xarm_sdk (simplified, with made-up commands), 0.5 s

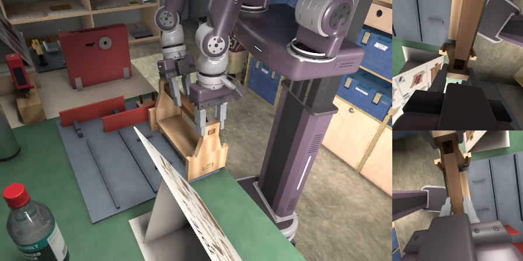R 392 114 176, -9 42 -90, 97 23 0, 27. L 360 254 181, -2 9 -100, -98 -22 0, 46. Camera 594 810 656, -26 -73 -63, -95 30 4
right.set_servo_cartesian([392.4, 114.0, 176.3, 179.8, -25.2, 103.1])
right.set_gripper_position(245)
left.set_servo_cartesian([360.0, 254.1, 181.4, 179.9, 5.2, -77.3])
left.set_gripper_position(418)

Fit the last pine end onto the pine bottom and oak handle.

right.set_servo_cartesian([385.8, 143.4, 176.5, 179.8, -25.3, 103.1])
right.set_gripper_position(155)
left.set_servo_cartesian([359.5, 256.6, 177.6, 180.1, 4.3, -77.2])
left.set_gripper_position(328)
